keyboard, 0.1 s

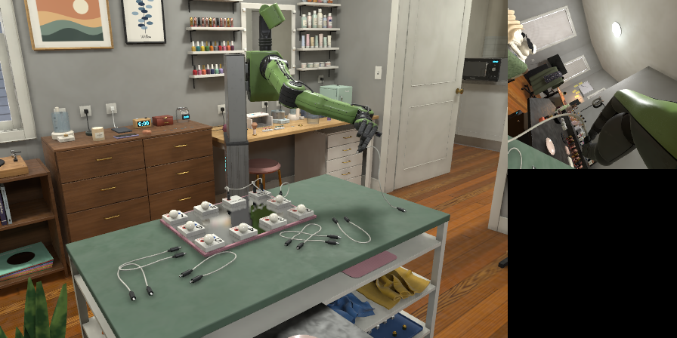R 361 339 1333, -44 64 -63, 19 -62 -76, 0, tips 15 37 124, 16 59 125, 7 44 65, -10 42 58. Base. Camera 1415, -1 29 96, 100 2 0

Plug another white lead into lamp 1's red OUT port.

> d12 r17 s4 k1 q1 l4
